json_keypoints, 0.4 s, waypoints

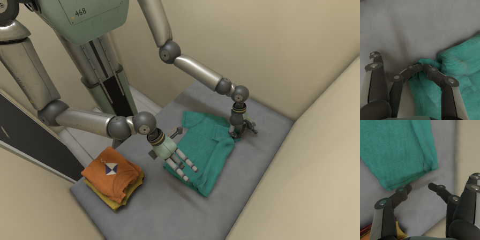R 572 -104 122, 49 10 -87, 87 -10 48, 34, tips 0 -27 145, 23 100 131, 0 25 146, -23 100 132. L 677 239 21, 35 -16 -92, -43 -90 -1, 0, tips 0 14 144, 23 -86 142, 0 -1 145, -23 -87 141. Base. Camera 757 -273 785, -39 41 -82, 74 67 -2
{"right": {"points": [513.5, -115.7, 226.1, 548.1, -100.7, 109.0, 595.5, -106.4, 134.9], "thumb": [0.0, -26.7, 144.8], "index": [23.0, 100.5, 131.1], "middle": [0.0, 25.4, 146.5], "ring": [-23.0, 99.6, 131.8]}, "left": {"points": [634.8, 257.5, 131.6, 672.5, 229.7, 20.7, 681.0, 247.8, 20.8], "thumb": [0.0, 14.1, 144.4], "index": [23.0, -86.1, 141.9], "middle": [0.0, -1.1, 145.1], "ring": [-23.0, -87.0, 141.3]}, "base": [0.0, 0.0, 0.000]}

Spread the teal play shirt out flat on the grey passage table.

{"right": {"points": [513.8, -115.2, 226.0, 548.5, -100.3, 108.9, 595.7, -105.9, 134.8], "thumb": [0.0, -26.4, 144.8], "index": [23.0, 103.6, 128.0], "middle": [0.0, 25.3, 146.5], "ring": [-23.0, 102.8, 128.7]}, "left": {"points": [631.5, 268.4, 137.1, 670.1, 243.7, 25.7, 677.2, 262.4, 25.9], "thumb": [0.0, 1.9, 139.7], "index": [23.0, -88.8, 140.1], "middle": [0.0, 15.0, 136.0], "ring": [-23.0, -86.9, 141.4]}, "base": [0.2, 0.0, 0.000]}
